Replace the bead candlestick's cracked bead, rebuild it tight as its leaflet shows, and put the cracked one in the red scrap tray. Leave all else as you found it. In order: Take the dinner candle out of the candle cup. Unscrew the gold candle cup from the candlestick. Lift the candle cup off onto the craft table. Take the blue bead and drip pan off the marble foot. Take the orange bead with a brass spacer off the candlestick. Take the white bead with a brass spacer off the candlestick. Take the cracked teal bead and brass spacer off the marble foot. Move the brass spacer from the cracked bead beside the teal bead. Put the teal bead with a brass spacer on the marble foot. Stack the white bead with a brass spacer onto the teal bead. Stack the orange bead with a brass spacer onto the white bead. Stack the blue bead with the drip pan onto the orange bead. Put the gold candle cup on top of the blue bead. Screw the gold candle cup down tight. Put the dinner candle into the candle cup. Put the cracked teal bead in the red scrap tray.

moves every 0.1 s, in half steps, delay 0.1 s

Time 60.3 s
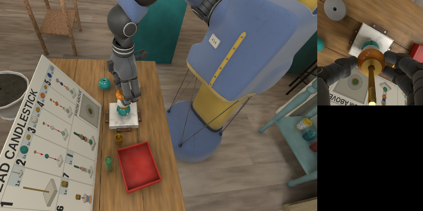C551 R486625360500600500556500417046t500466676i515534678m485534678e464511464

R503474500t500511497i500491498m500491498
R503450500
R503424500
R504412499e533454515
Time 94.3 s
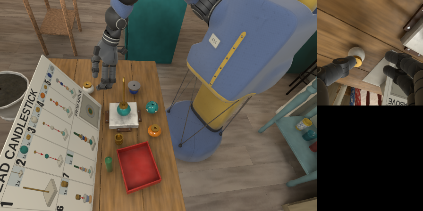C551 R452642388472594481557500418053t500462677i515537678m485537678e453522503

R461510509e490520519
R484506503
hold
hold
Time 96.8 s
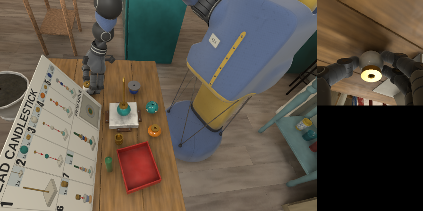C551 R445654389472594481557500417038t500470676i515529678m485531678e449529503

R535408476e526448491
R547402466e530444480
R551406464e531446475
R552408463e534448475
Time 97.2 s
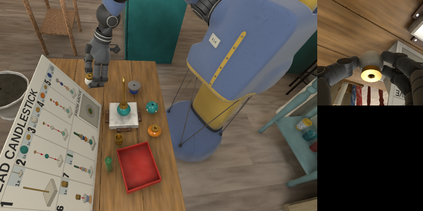C551 R452637385471594481556500417038t500470676i515529678m485531678e453520501

R552408463e534448475
R555406463e535450474
R555406463e537450475
R553408464e538452477
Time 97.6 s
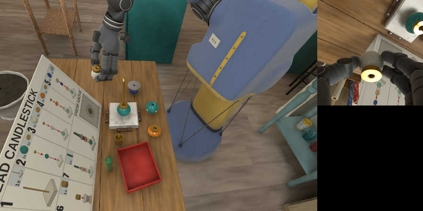C551 R464617377471594481556500417038t500470676i515529678m485531678e463506494

R554410461e539452475
R558414457e541454469
R564424455e539458463
R572444452e536466452
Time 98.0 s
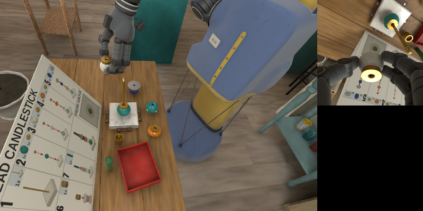C551 R475599368471594481556500417038t500470676i515529678m485531678e473495487

R572468452e529476447
R555492463e516490456
R531506477e503500472
R514508491e495506491
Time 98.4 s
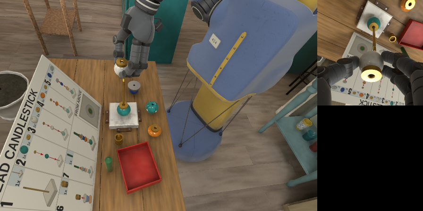C551 R486596361471594481556501417038t500470676i515529678m485531678e477492479

Re494506499
hold
hold
hold
R503500500
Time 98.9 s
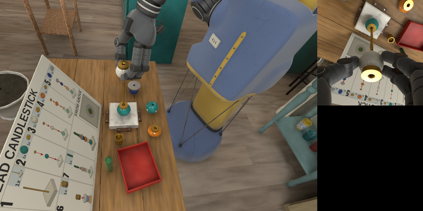C551 R487597361471594481556500417038t500470676i515529678m485531678e477492477

R504504502
R504506502
R504506499
R504506499
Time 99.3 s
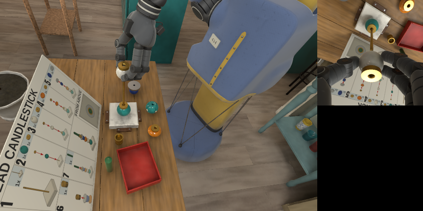C551 R487599361471594481556500417038t500470676i515529678m485531678e477493477

R503506500
R503506500
R503506500
hold
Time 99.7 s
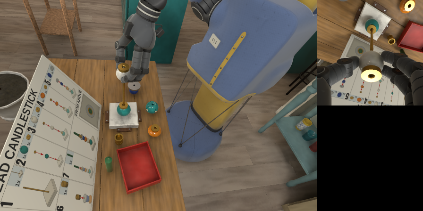C551 R487601361471594481556500417038t500470676i515529678m485531678e476493477

hold
hold
R504518499
R504536499e484516490
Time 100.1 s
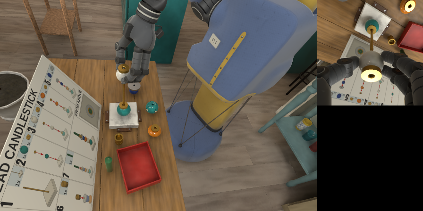C551 R487601361471594481556500417038t500470676i515529678m485531678e476493476

R502542499e484518487
R503532500e485516491
R504534502e484520490
R503544500e480524485
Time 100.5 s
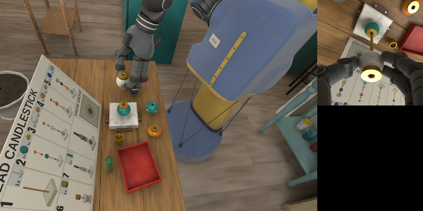C551 R487609361471594481556500417038t500470676i515529678m485531678e473496474

R503564500e474534477
R504582499e470542470
R504588499e469546468
R503582500e472544469
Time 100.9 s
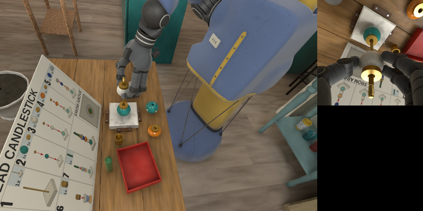C551 R487622361471594481556500417038t500470676i515529678m485531678e469502469

R503556500e478534479
R503534500e484524487
R504514502e490514498
Re493508501
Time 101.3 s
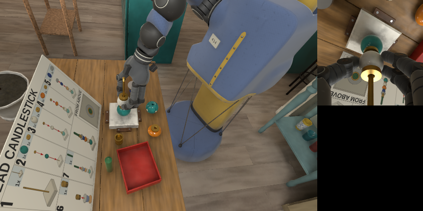C551 R487636361471594481556500417038t500470676i515529678m485531678e465509463

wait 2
Rt500508498i500493498m500492498
Rt500503499i500498499m500497499
Rt500499500i500501500m500501500
R503494500t500498500i500502500m500502500
R512478505t500497500i500503500m500503500
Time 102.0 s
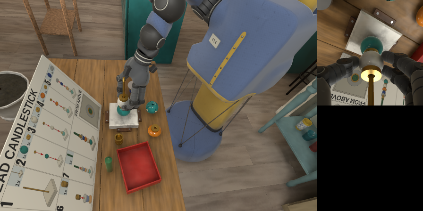C551 R487636361472594481556500417041t500468676i515531678m485532678e465509463

R524462511t500500499i500501500m500501500
R538454508503500495500t500495500i500505500m500504500
R547458498507500489500t500492500i500508500m500507500e517480499
R559484475510500484500e516494466
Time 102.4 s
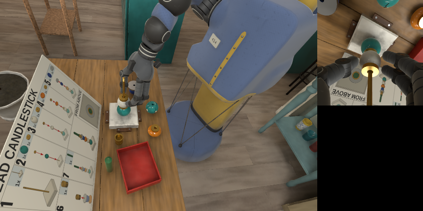C551 R491630363473594481557500418045t500466676i515533678m485534679e467506465

R570514453513500481500t500495500e510514430
R574542442515500480500i500502500e502536408
R571556445513500479500e498548409
R569562449513500479500e495556411
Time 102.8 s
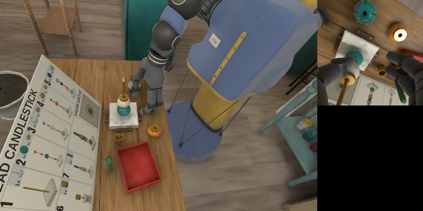C551 R504632355484598490556501417059t500458676i515540678m485540679e470507453

R566558451512500480500e497558417
R552548463509500485500e496550436
R537536475505500491500e495538460
R517516489502500493500e493522482
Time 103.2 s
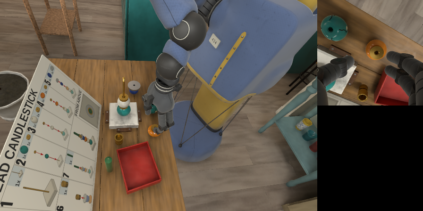C551 R518646345498600500556501417060t500458676i515540678m485540679e471518434

R507504496500500497500
hold
hold
R502514499
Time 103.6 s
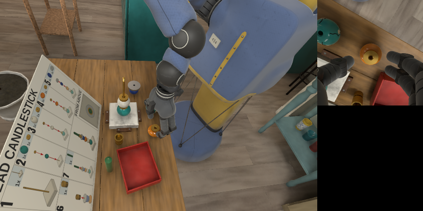C551 R520647345500600500556500417060t500458676i515540678m485540679e470519433

R502532499
R503546500
R503548500t500504500i500496500m500496499
R501538502t500503500i500498500m500497499
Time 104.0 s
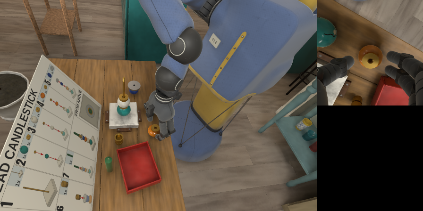C551 R520653344500600500556500417060t500458676i515540678m485540679e469523431

R501524502i500497500m500497500
Rt500503500i500497500m500497500
Rt500507499i500494499m500494499
Rt500502500i500498500m500498500
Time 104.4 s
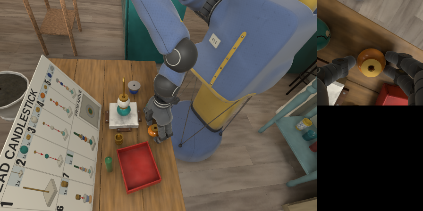C551 R519659345500600500556500417052t500462676i515536678m485536678e467527429

Rt500504499i500496499m500496499
Rt500508498i500494499m500493499
Rt500510498i500492499m500491499
Rt500511498i500492499m500491499
Ri500492498m500491498
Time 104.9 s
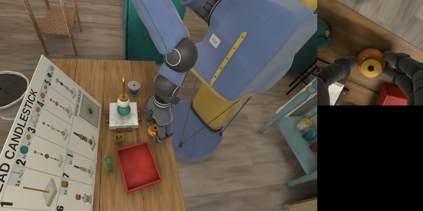C551 R519659345500600500556500417046t500466676i515533678m485534678e467527429

Rt500511498i500491498m500490498
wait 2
R502476499e506484508
R500448500e511468520
R494416502e512452534
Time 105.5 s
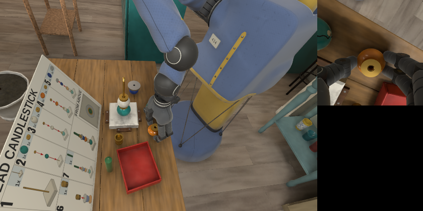C551 R519654345500600500556500417045t500466676i515533678m485534678e469524431

R488396507e513446544
R479388509e513442551
R473390512e513444557
R464394516e513448560
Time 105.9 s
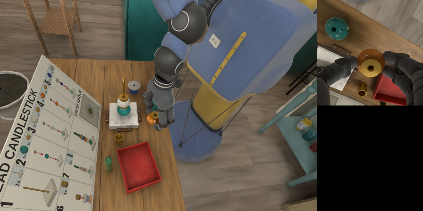C551 R516636346500600500556500417045t500466676i515533678m485534678e471515439

R457396520e511452561
R449400523e511456561
R448404525e513458560
R445406527e516460557
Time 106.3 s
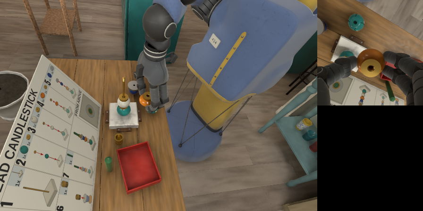C551 R506615351500600500556500417045t500466676i515533678m485533678e473504452

R442410527e522456555
R434426530e536446553
R431450533e531456550
R448480525e510482531
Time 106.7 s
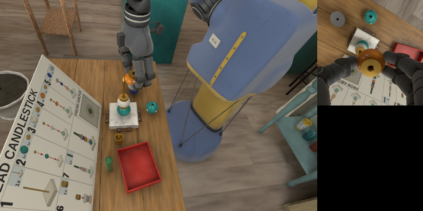C551 R491598358500600500556500417045t500465676i515533678m485533678e479492468

R469504515
R487508506
R498502501
hold
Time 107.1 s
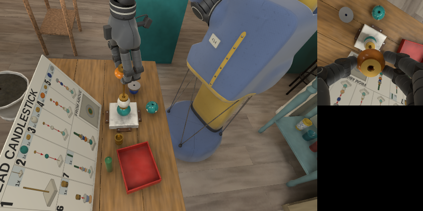C551 R486599360500600500556500417045t500465676i515533678m485533678e478492470

hold
hold
R503500500
R504504499
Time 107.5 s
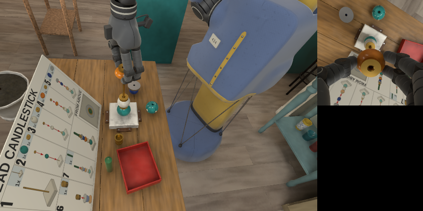C551 R486599360500600500556500417045t500465676i515533678m485533678e479492470

R504504499
R504506499
R503506500
R503506500
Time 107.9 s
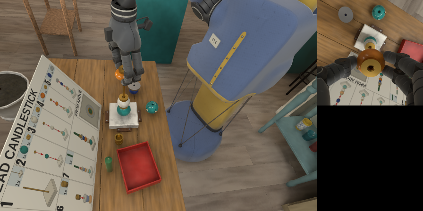C551 R486601360500600500556500417045t500465676i515533678m485533678e478493469

R503504500
R504504499
hold
hold
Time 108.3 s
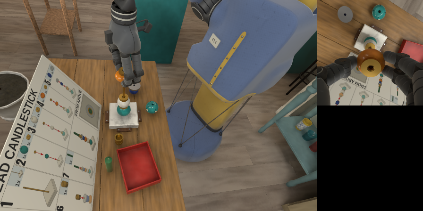C551 R486602360500600500556500417045t500465676i515533678m485533678e477494469

hold
R503512500
R503528500
R502532499
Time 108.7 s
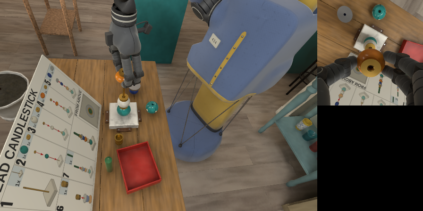C551 R486605360500600500556500417045t500465676i515533678m485533678e475495468

R503526497e488514495
R504534499e486516493
R506548501e480526491
R503564500e471536487
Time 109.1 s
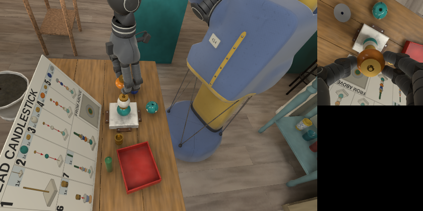C551 R486613360500600500556500417045t500465676i515533678m485533678e473499467

R503568500e470538486
R503552500e477530488
R504530499e485520494
R504510499e492510499
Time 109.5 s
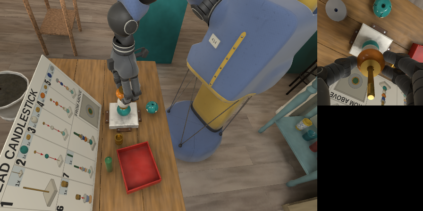C551 R486624360500600501556501417045t500465676i515533678m485533678e469504464

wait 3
Rt500506498i500496499m500495499
Rt500501500i500499500m500499500
Rt500499500i500502500m500502500
R504494502t500498500i500503500m500503500
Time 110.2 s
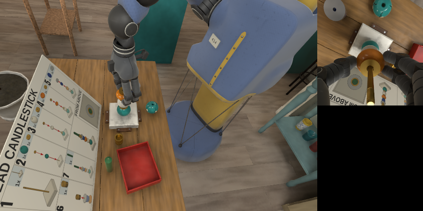C551 R486625360500600500556500417047t500464677i515533678m485534678e468505464

R514478507t500497500i500504500m500504500
R527462517t500500499i500501500m500500499
R542462535497500503500t500492500i500508500m500508500
R553476555494500505500i500508500e500484557
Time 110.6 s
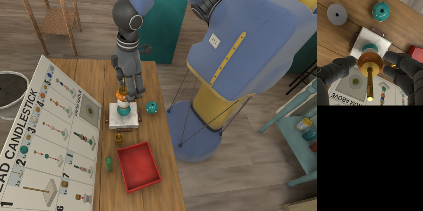C551 R491620364499600499556500417055t500460676i515537678m485538678e470502469

R554506572492500506500i500507500e490496567
R547534583491500505500e479512569
R526560585493500504500e465530568
R503570583493500504500e461540566
